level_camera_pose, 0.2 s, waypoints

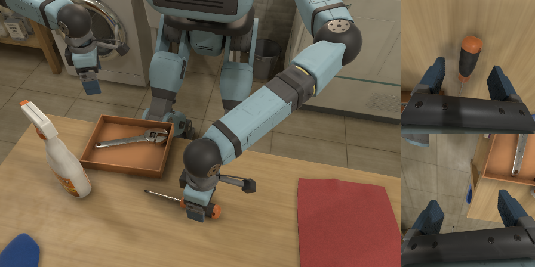R -297 601 697, 0 100 0, 19 0 -98, 94. L 4 694 367, 0 100 0, -33 0 -94, 74. Camera 748, 0 77 64, 100 0 0
R426650424500600500519500402094 L501673342500600500467500406074

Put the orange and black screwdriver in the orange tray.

L501674342500600500466500406074
